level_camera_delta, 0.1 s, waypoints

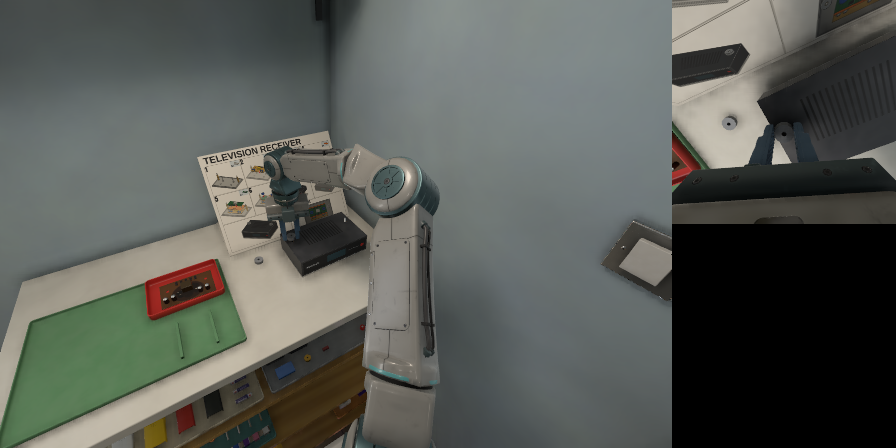R -129 551 669, 1 100 0, 98 -1 20, 25. Base. Camera 1484, 0 61 79, 100 0 0

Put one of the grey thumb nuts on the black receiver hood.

R500504500500500500494 B501500500
